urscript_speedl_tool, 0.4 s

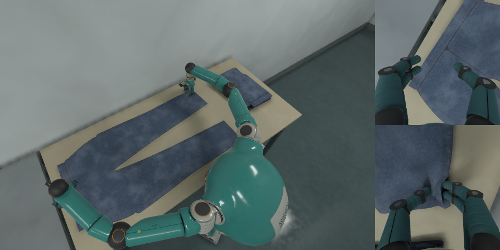R 44 1177 1075, -1 100 1, -56 -1 83, 21, tips 0 -21 145, 12 18 147, -12 18 147. L -550 1063 295, -31 94 15, 44 0 90, 65, tips 0 42 145, 12 -40 147, -12 -41 147. Base. Camera 1195, 2 83 56, 100 -3 0

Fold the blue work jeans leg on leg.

speedl(in_tool([-0.001, -0.013, 0.001, 0.00, 0.00, 0.00]), a=5) # right
rq_move(239) # right
set_thumb([0.000, 0.014, -0.001]) # right
set_index([0.000, -0.013, 0.000]) # right
set_middle([0.000, -0.013, 0.000]) # right
speedl(in_tool([0.000, 0.000, 0.000, 0.00, 0.00, 0.00]), a=5) # left
rq_move(122) # left
set_thumb([0.000, 0.000, 0.000]) # left
set_index([0.000, 0.000, 0.000]) # left
set_middle([0.000, 0.000, 0.000]) # left
set_base([0.000, 0.000, 0.000])
